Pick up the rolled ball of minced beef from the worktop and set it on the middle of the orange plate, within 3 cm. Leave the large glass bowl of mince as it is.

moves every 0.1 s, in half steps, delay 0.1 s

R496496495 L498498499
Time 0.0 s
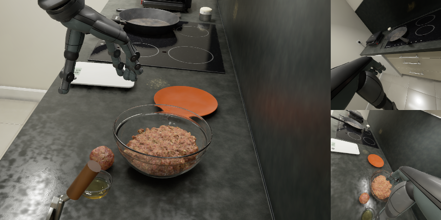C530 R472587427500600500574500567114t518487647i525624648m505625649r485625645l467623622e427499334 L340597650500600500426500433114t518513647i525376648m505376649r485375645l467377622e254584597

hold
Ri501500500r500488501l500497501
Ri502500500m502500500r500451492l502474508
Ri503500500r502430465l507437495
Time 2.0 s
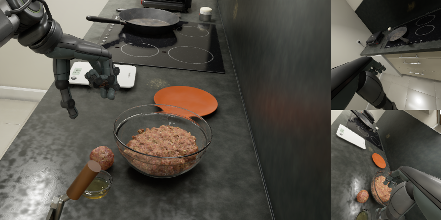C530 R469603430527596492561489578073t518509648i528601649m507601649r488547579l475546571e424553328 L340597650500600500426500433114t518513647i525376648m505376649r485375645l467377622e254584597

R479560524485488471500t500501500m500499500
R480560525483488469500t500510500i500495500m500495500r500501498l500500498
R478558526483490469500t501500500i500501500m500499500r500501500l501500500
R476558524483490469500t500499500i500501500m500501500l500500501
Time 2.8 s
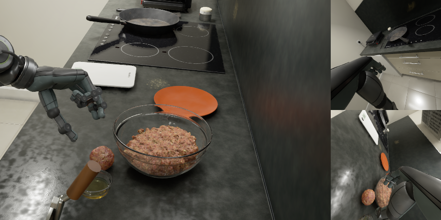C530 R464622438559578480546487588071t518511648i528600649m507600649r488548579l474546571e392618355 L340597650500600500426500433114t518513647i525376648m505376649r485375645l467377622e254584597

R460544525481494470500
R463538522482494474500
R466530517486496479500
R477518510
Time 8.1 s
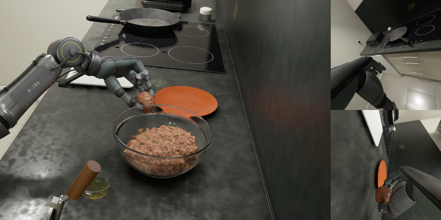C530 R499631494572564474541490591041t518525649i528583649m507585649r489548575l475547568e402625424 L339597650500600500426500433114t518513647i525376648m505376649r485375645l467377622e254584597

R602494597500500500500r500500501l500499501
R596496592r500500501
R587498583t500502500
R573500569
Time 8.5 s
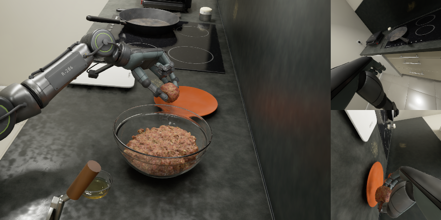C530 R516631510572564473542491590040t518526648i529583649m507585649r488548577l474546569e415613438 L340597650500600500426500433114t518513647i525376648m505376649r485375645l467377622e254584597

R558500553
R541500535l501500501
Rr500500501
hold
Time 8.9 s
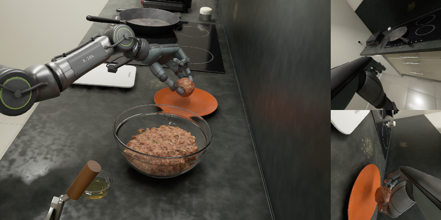C530 R525631518572564473542491590041t518525648i529583649m507585649r488548577l474546569e420607445 L340597650500600500426500433114t518513647i525376648m505376649r485375645l467377622e254584597

hold
hold
hold
hold
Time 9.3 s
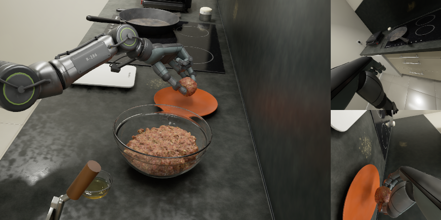C530 R526631519572564474541490591041t518525648i528583649m507585649r488548578l475546570e421605446 L339597650500600500426500433114t518513647i525376648m505376649r485375645l467377622e254584597

hold
R501498496
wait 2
R501510496
R500524497
R500538497
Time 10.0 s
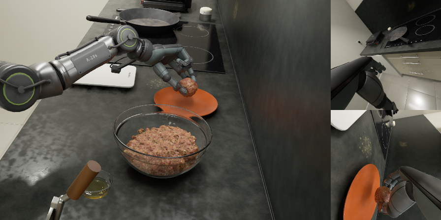C530 R526633519572564474541491591041t518525648i528583649m507585649r488548578l475546570e421605446 L339597650500600500426500433114t518513647i525376648m505376649r485375645l467377622e254584597

R500540497
R500534497
R497526498500500500500
hold
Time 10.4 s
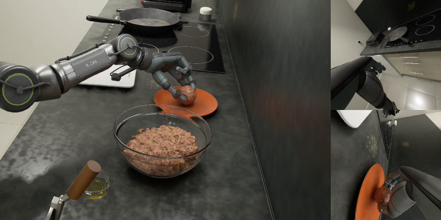C530 R526639519572564474541491591041t518525648i528583649m507585649r488548578l475546570e420606446 L340597650500600500426500433114t518513647i525376648m505376649r485375645l467377622e254584597

hold
hold
R500500497
hold
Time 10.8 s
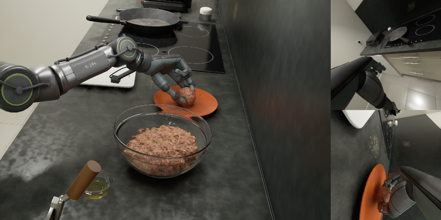C530 R526640519572564473541491591041t518525648i528583649m507585649r488548578l475546570e420606446 L339597650500600500426500433114t518513647i525376648m505376649r485375645l467377622e254584597

hold
Rt500501500i500501500m500501500
R500496497t500492500i500511500m500510500
Rt500482500i500521500m500520500r500500501
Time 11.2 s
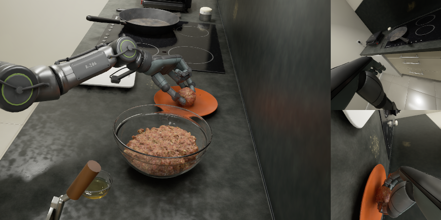C530 R526640519572564473541491591042t518525649i529584650m507586649r488548578l475546570e420606446 L339597650500600500426500433114t518513647i525376648m505376649r485375645l467377622e254584597

R497492498t500480500i500522500m500521500l500500501
R494484498t500486499
R487474497
R476458499
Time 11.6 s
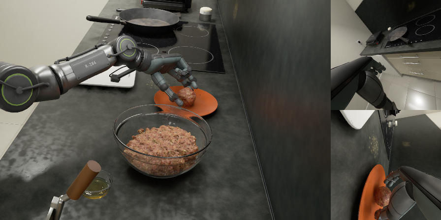C530 R525638519572564473541491591085t518505648i529607650m507608649r488548579l475546571e420606446 L340597650500600500426500433114t518513647i525376648m505376649r485375645l467377622e254584597

R463440499t500499500
R450424496
R438416492
R436418488
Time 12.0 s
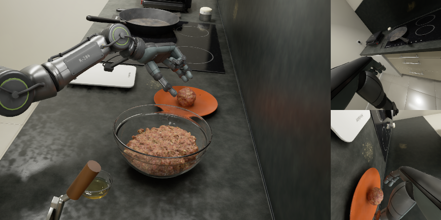C530 R518628519573564474541490591086t518503648i529608650m507608649r488548579l475546571e416609445 L339597650500600500426500433114t518513647i525376648m505376649r485375645l467377622e254584597

R439424488
R447436489
R459452491
R475468493
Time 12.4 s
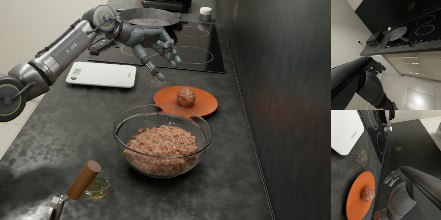C530 R509617518573564474541490591086t518503648i529608650m507608649r488548579l475546571e413612445 L339597650500600500426500433114t518513647i525376648m505376649r485375645l467377622e254584597

hold
hold
hold
hold
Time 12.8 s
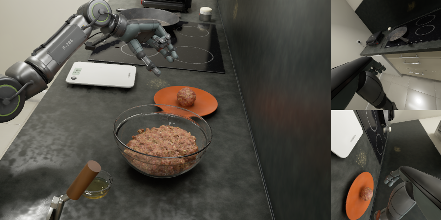C530 R508615518572564474541491591086t518503648i529608650m507608649r488548579l475546571e412612445 L339597650500600500426500433114t518513647i525376648m505376649r485375645l467377622e254584597

hold
hold
hold
hold
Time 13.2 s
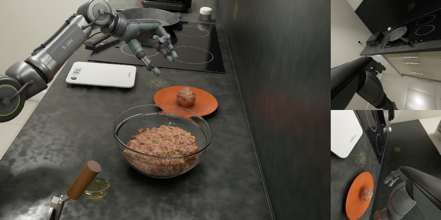C530 R508615518572564473541491591086t518503648i529608650m507608649r488548579l475546571e412612445 L339597650500600500426500433114t518513647i525376648m505376649r485375645l467377622e254584597

hold
hold
hold
hold
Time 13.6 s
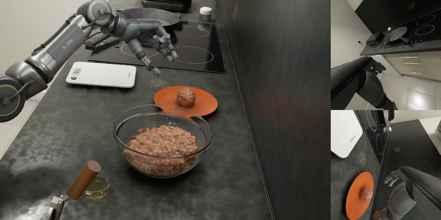C530 R508615518572564473541491591086t518503648i529608650m507608649r488548579l475546571e412612445 L339597650500600500426500433114t518513647i525376648m505376649r485375645l467377622e254584597

done
